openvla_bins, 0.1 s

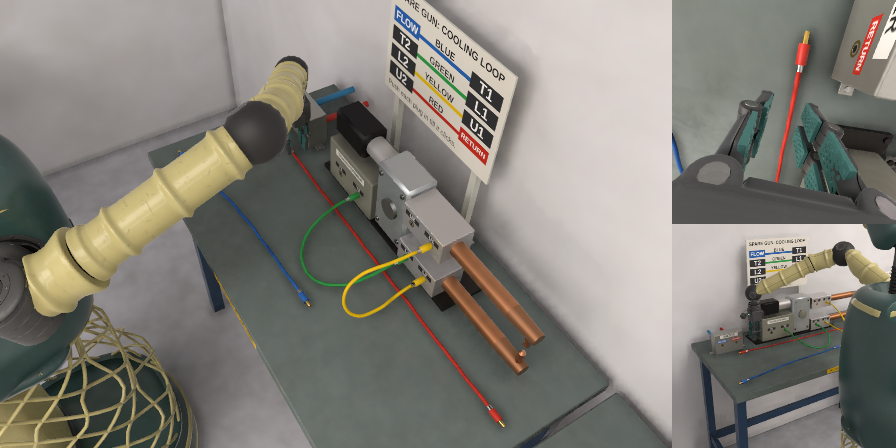R -114 -227 1762, -1 64 77, 92 -29 26, 36. Camera 1321, 1 -63 -78

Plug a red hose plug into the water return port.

125 122 140 128 124 123 81
